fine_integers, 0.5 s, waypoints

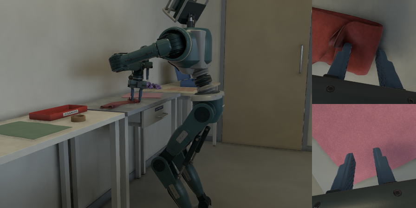R 463 -302 915, 0 1 -100, 100 0 0, 30. L 373 30 801, 8 7 -99, -69 -71 -10, 40. Base. Camera -451 1660 1048, 38 -91 -15, -92 -39 0
46313,-30225,91493,-22205,-22161,-47,2972,37275,3047,80104,-28246,11433,-671,3992,0,0,0

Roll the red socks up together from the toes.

46329,-30246,91483,-22205,-22162,-49,2972,37499,3239,79547,-28237,11431,-714,596,-6,4,0
